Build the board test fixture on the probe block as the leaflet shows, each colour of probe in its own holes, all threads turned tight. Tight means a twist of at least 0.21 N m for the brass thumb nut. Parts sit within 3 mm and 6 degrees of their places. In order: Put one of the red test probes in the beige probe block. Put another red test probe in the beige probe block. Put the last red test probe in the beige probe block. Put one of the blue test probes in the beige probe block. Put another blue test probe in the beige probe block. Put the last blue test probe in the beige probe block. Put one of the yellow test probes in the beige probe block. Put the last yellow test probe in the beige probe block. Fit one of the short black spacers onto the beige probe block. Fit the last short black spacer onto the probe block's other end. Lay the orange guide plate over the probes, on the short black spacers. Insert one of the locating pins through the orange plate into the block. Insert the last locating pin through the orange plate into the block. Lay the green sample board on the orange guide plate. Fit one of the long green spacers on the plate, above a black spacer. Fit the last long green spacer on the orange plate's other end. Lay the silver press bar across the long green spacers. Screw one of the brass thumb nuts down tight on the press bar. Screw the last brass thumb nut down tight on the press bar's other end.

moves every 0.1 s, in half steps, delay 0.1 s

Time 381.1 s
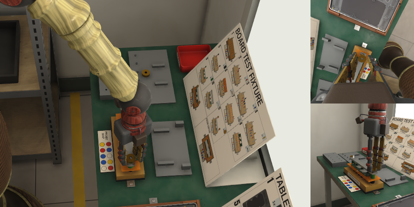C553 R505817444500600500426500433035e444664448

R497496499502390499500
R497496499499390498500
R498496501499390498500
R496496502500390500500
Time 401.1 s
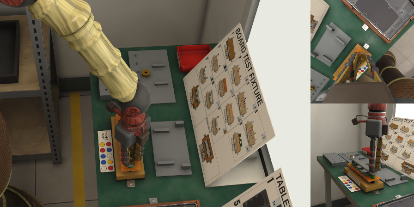C553 R505818444500600500421500439025e444664447

R500496500500604500500
R500496500500580500500
R500496500500538500500
hold
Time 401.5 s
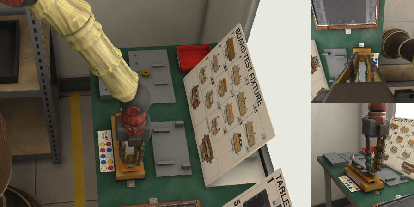C553 R505818444500600501400500490025e444664447

R499496498499502498500
hold
hold
R499496498499544498500
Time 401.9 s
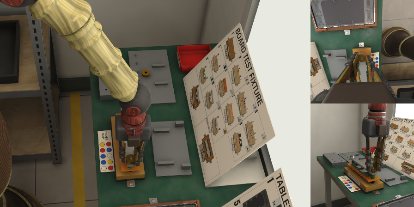C553 R505818444500600501400500491025e444664447

R499496498498582501500
R498496496498562501500
hold
hold
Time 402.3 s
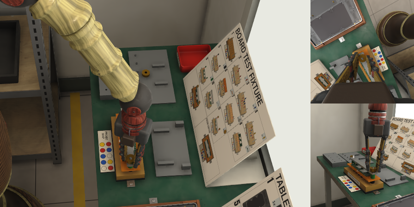C553 R505818444500600501405500531026e444664447

hold
R497496499499526498500
R497496499499552498500
R498496501500560500500
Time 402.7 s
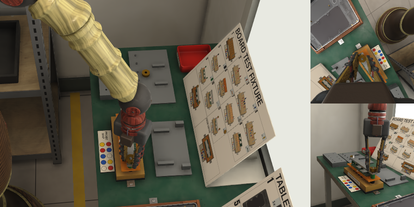C553 R505818444501600501413500548026e444664447

R500496500498556501500
R500498500498534501500
R499498498499512498500
hold
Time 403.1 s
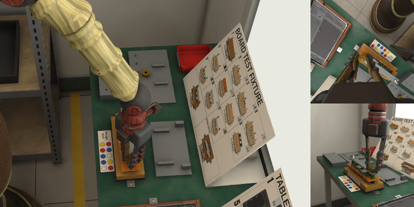C553 R505818444500600500428500570025e444664447

hold
R497496499500500500511
hold
hold
hold
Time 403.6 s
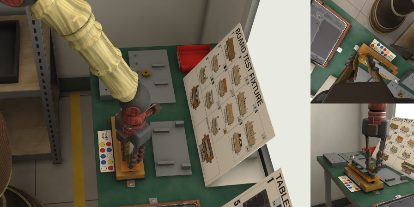C553 R505818444500600501429500570025e444664447

hold
hold
hold
R498498501
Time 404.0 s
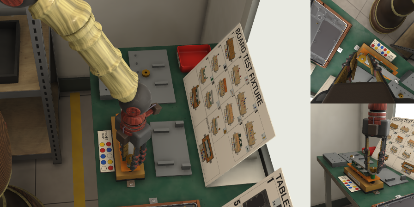C553 R505818444500600501429500570036e444664447

hold
hold
hold
R496496500500500500464
hold
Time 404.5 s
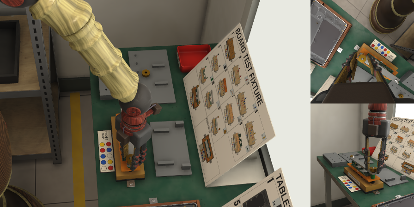C553 R505818444500600500428500570036e444664447

R498496501
hold
hold
hold
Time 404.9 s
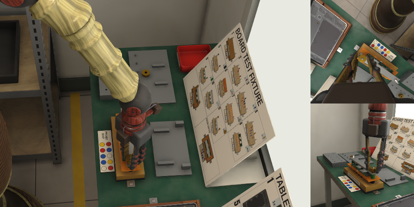C553 R505818444500600501428499570026e444664447

hold
hold
R497496499499518498500
R497496499499550498500
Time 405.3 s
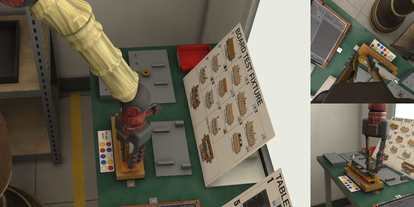C553 R505818444500600501430500571025e444664447

R497496499498556501500
R497496497498532501500
hold
hold
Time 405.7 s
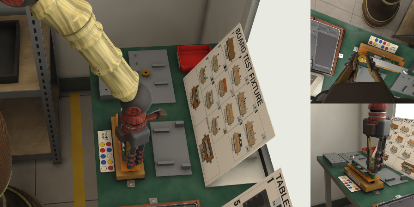C553 R506818444500600500452500588025e444664447

R496496500500536500500
R496496500500564500500
R496496500500548500500
R499496498497518499500
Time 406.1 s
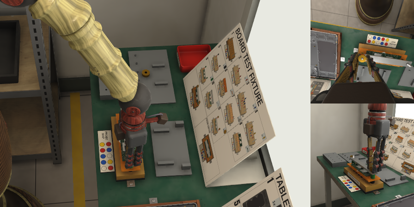C553 R505818444500600501478499598026e444664447

hold
R499496498
R499496498500500500511
hold
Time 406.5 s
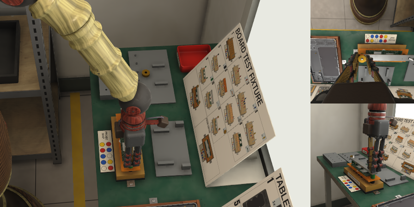C553 R505818444500600500482500598025e444664447

hold
hold
hold
hold
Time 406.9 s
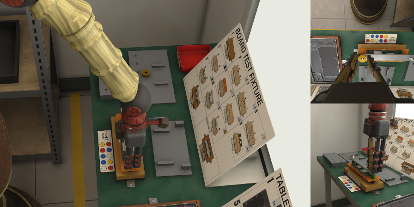C553 R505818443500600500482500598036e444664447

hold
hold
hold
R498496501500458500500
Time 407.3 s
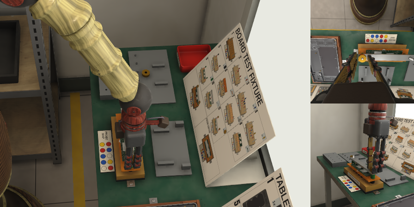C553 R505818444500600500482500598036e444664447

R498496501502414499500
R496496502502398499500
R496496500500396500500
R497498499500396500500
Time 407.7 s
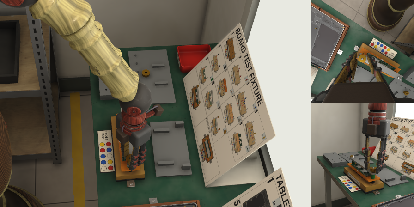C553 R505818444500600500422500562036e444664447

R498498501502398499500
R498496501502398499500
R497496499502404499500
R496496500500440500500
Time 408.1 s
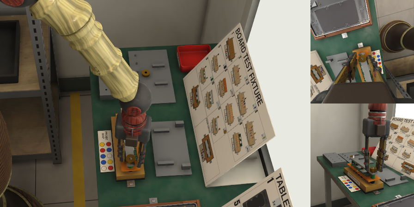C553 R505818444500600500400500491036e444664447

hold
R498496501
R498498501500500500463
hold
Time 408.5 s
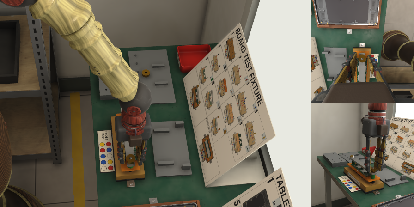C553 R505818444500600500402500482036e444664447

hold
hold
hold
hold
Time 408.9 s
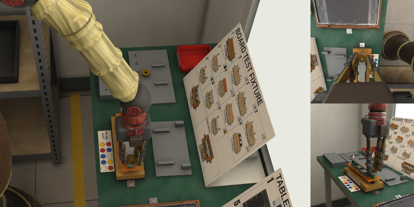C553 R505818444500600500402500482026e444664447

hold
hold
R498496501501506497500
R498496501499536498500
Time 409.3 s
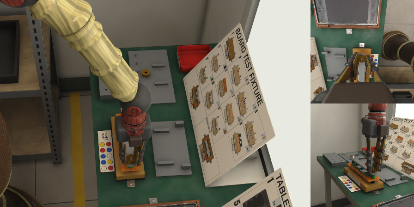C553 R505818444500600500401500483025e444664447

R500496500500570500500
R500496500500586500500
R499496498499582498500
R497496497498550501500
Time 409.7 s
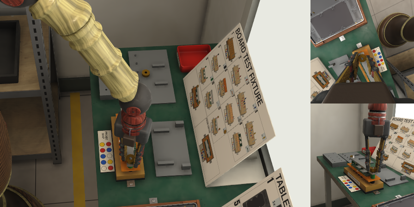C553 R505818444500600500408500538026e444664447

R497496499500518500500
hold
hold
R498496501499536498500
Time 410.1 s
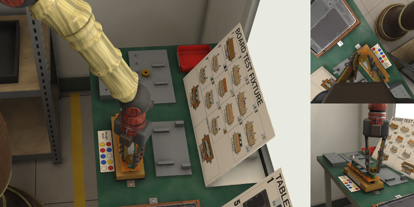C553 R505818444500600500411500546025e444664447

R498496501499572498500
R500496500500586500500
R499496498498582501500
R497496499497552499500
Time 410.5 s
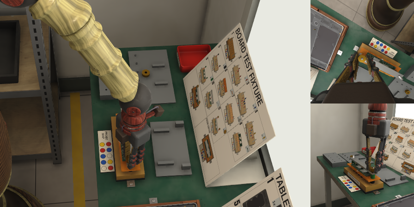C553 R506818444500600500450499587026e444664447

R495496498499518498500
hold
hold
R495496498501500502511
hold
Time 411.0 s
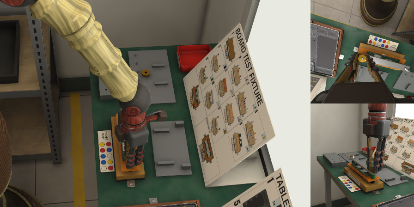C553 R506818444501600500457500590025e444664447

hold
hold
R496496500
hold
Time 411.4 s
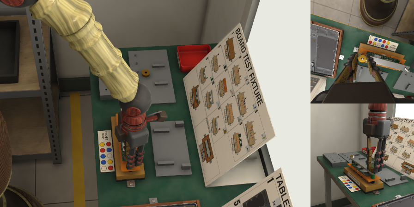C553 R505818444500600501457499590036e444664447

hold
hold
hold
R497496499499464498500
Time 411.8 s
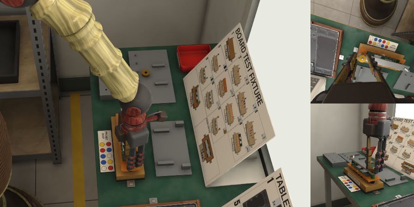C553 R505818444500600501457499590036e444664447

R497496499499426498500
R496496502500412500500
R496496502500410500500
R498496501502410499500
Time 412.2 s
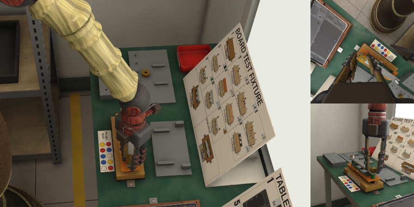C553 R505818444500600500417500556036e444664448

R497498499502412499500
R497498499500412500500
R496496500500418500500
R498496501500450500500
